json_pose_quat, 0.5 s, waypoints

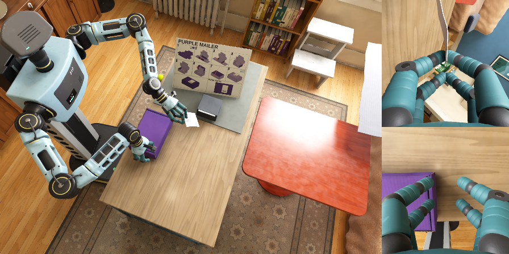R 472 -168 940, 24 -4 -97, -17 -98 0, 31, tips 18 -24 131, 19 24 131, -19 24 131, -19 -24 131. L 609 25 1003, 77 -33 -55, 62 17 77, 0, tips 19 5 129, 19 -5 130, -19 -4 130, -19 5 130. Base. Camera 702 -524 2094, -4 43 -90, 98 20 5
{"right": {"position": [0.472, -0.168, 0.940], "rotation": [0.011, 0.989, -0.086, 0.122], "gripper": 0.031, "thumb": [0.018, -0.024, 0.131], "index": [0.019, 0.024, 0.131], "middle": [-0.019, 0.024, 0.131], "ring": [-0.019, -0.024, 0.131]}, "left": {"position": [0.609, 0.025, 1.003], "rotation": [0.443, 0.620, 0.624, 0.173], "gripper": 0.000, "thumb": [0.019, 0.005, 0.129], "index": [0.019, -0.005, 0.130], "middle": [-0.019, -0.004, 0.130], "ring": [-0.019, 0.005, 0.130]}, "base": [0.000, 0.000, 0.000]}

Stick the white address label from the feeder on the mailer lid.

{"right": {"position": [0.472, -0.168, 0.939], "gripper": 0.032, "thumb": [0.018, -0.024, 0.132], "ring": [-0.019, -0.024, 0.132]}, "left": {"position": [0.569, -0.001, 1.002], "rotation": [0.530, 0.632, 0.547, 0.142], "thumb": [0.019, -0.019, 0.114], "index": [0.019, 0.030, 0.102], "middle": [-0.019, 0.032, 0.100], "ring": [-0.019, -0.030, 0.101]}}
